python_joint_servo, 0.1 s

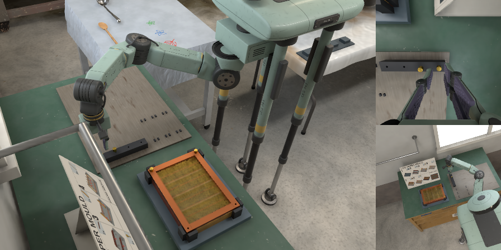R joints 34 105 -82 81 -76 100 -41, 788 77 91, 0 -1 -100, 100 0 0, 25. Torso joints 570. Base. Camera 963 899 990, -38 -60 -70, -86 50 4
arm.servo_j([0.597, 1.831, -1.430, 1.416, -1.333, 1.752, -0.711])
arm.gripper.move(0.025)
torso.move(0.570)
base.move(0.000, 0.000, 0.000)

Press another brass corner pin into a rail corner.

arm.servo_j([0.609, 1.813, -1.436, 1.436, -1.342, 1.732, -0.707])
